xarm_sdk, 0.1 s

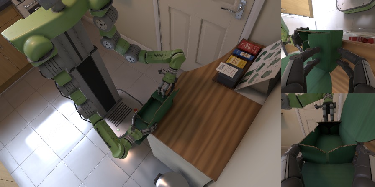R 498 -36 833, -6 98 -17, 100 6 0, 123, tips 18 -71 146, 18 68 147, -18 69 147, -18 -71 146. L 494 161 872, 5 -65 -76, 3 76 -65, 43, tips 18 31 147, 18 -28 145, -18 -31 147, -18 31 146. Base. Camera 903 -319 1962, -42 31 -85, 76 64 -14
right.set_servo_cartesian([498.1, -35.5, 833.2, -178.4, -80.3, 92.0])
right.set_gripper_position(829)
right.move_thumb(18.0, -70.5, 146.3)
right.move_index(18.4, 68.4, 147.0)
right.move_middle(-18.4, 69.4, 146.8)
right.move_ring(-18.4, -70.9, 146.0)
left.set_servo_cartesian([494.0, 161.2, 872.3, -139.2, 3.6, -179.5])
left.set_gripper_position(289)
left.move_thumb(18.3, 31.3, 147.0)
left.move_index(18.4, -27.5, 145.3)
left.move_middle(-18.4, -31.2, 146.6)
left.move_ring(-18.4, 30.8, 146.4)
base.move(0.0, 0.0, 0.0)

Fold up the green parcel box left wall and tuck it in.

right.set_servo_cartesian([498.3, -34.9, 833.0, -179.2, -80.2, 92.9])
right.set_gripper_position(726)
right.move_thumb(17.7, -50.4, 150.5)
right.move_index(17.4, 26.7, 150.9)
right.move_middle(-19.4, 26.1, 150.7)
right.move_ring(-18.4, -19.9, 149.0)
left.set_servo_cartesian([493.5, 155.2, 870.4, -139.2, 3.8, -179.4])
left.set_gripper_position(326)
left.move_thumb(18.3, 31.1, 147.0)
left.move_index(18.4, -33.5, 147.3)
left.move_middle(-18.4, -31.9, 146.8)
left.move_ring(-18.4, 30.6, 146.3)
